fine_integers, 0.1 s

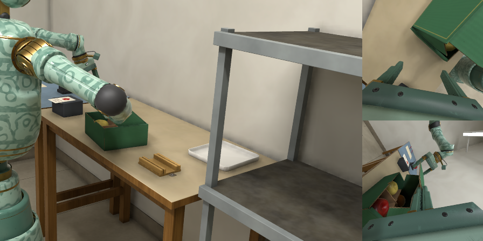R 390 -152 1026, 39 92 -2, 6 -1 100, 3. L 496 109 998, 29 -17 -94, -94 -26 -24, 96. Base. Camera -592 -1501 1472, 69 65 -30, 70 -71 8
38995,-15208,102594,4738,20352,20233,263,49612,10859,99768,-24036,18802,-5187,9641,0,0,0

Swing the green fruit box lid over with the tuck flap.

38918,-15192,101383,2570,19659,19287,351,50317,10657,100116,-21730,21269,-3803,10540,8,-4,-1
